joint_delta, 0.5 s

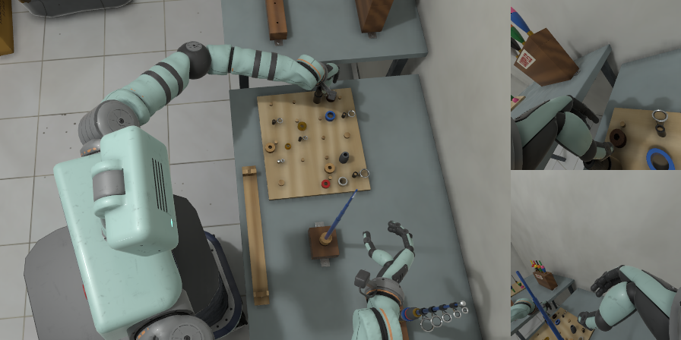R joints 80 97 -54 121 113 -30 80, 516 -174 411, 4 87 -50, 100 -5 -1, 38, tips 13 14 104, 18 65 105, 3 65 106. L joints 63 49 -51 70 57 -73 98, 689 307 69, 10 -14 -98, -82 -57 0, 24, tips 12 -14 104, 13 -64 105, 5 -36 62. Torso joints 179. Base. Camera 225 -274 1305, 12 32 -94, 93 -37 0

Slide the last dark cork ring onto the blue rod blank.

R500499500499500500500500t500500500i500500500m500500500 L495483496478481515502501t500499500i500500500m500500500 B500500500
